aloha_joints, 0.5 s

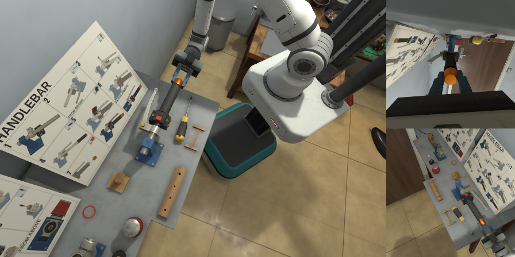R joints 60 55 126 82 90 167, 424 -193 96, 79 62 1, -60 77 -21, 30. Torso joints 497. Camera 685 174 745, -30 -26 -92, -85 52 13
[1.053, 0.961, 2.198, 1.424, 1.576, 2.910, 0.27, 0.497]

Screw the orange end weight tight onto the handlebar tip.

[1.053, 0.964, 2.196, 1.415, 1.575, 2.917, 0.41, 0.497]
